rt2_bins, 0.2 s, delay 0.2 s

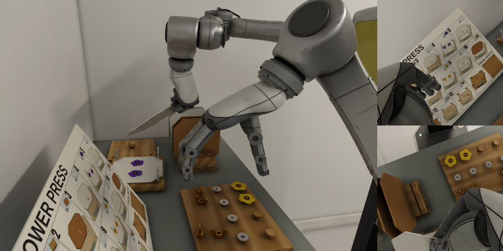R 604 -159 261, 41 -66 -63, -51 40 -76, 0, tips 18 44 134, 18 57 136, 7 48 67, -11 46 61. L 519 218 257, 0 0 -100, -100 0 0, 104, tips 9 10 133, 25 -112 135, 6 -113 135, -11 -113 131. Base. Camera 599 571 454, -5 -94 -33, -100 5 2

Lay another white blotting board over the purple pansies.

0 138 125 107 114 111 148 255 128 128 128 128 128 128 128 128 128 128 128 128 128 128 128 128 128 128 0 128 128 128 128 128 128 128 128 128 128 128 128 128 128 128
